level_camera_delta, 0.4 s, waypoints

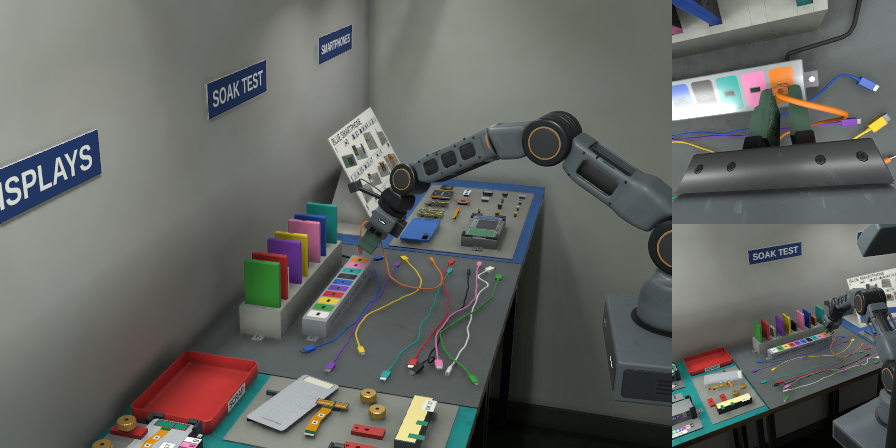R 75 722 1877, -48 87 14, 30 1 96, 13. Base. Camera 802, 0 34 94, 100 0 0

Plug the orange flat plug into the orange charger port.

R500504499500500500487 B500500500
